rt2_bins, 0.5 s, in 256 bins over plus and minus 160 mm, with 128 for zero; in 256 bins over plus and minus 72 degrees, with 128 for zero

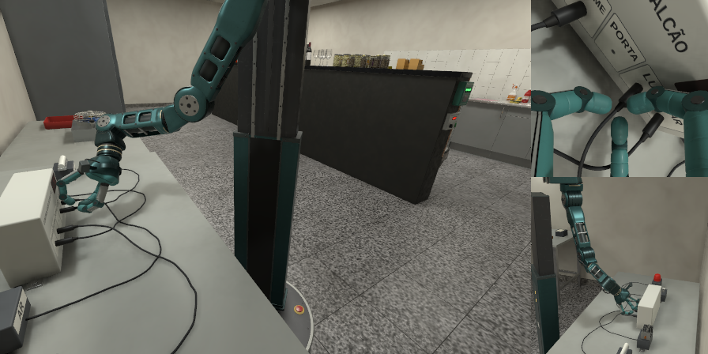R 291 -433 51, 56 -36 -74, -36 -92 17, 19, tips 0 -18 136, 15 9 136, -15 9 136. Base. Camera 750 168 421, -90 -18 -41, -21 98 5

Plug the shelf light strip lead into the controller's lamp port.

0 103 152 157 120 117 127 194 128 121 128 134 132 128 123 131 128 128 128 128
